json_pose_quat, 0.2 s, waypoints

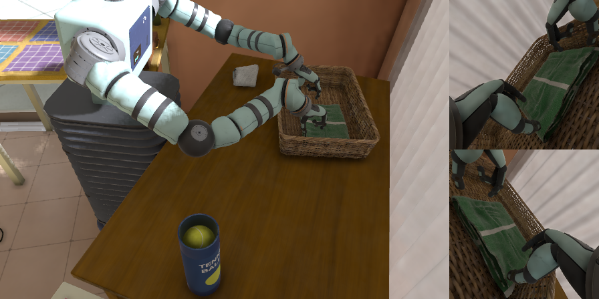R 662 -76 855, 13 5 -99, 94 32 14, 29, tips 13 10 105, 13 67 105, 5 36 62. L 654 92 862, 14 -3 -99, -96 22 -15, 28, tips 13 -11 105, 13 -67 105, 5 -36 62. Base. Camera 478 -869 1514, -9 71 -70, 99 13 0
{"right": {"position": [0.662, -0.076, 0.855], "rotation": [0.040, 0.582, 0.810, 0.059], "gripper": 0.029, "thumb": [0.013, 0.010, 0.105], "index": [0.013, 0.067, 0.105], "middle": [0.005, 0.036, 0.062]}, "left": {"position": [0.654, 0.092, 0.862], "rotation": [0.045, -0.620, 0.781, -0.058], "gripper": 0.028, "thumb": [0.013, -0.011, 0.105], "index": [0.013, -0.067, 0.105], "middle": [0.005, -0.036, 0.062]}, "base": [0.000, 0.000, 0.000]}

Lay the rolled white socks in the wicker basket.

{"right": {"position": [0.657, -0.079, 0.902], "rotation": [0.040, 0.580, 0.811, 0.059], "thumb": [0.013, 0.011, 0.105], "middle": [0.005, 0.037, 0.062]}, "left": {"position": [0.645, 0.098, 0.912], "rotation": [0.042, -0.603, 0.795, -0.053], "gripper": 0.029}}
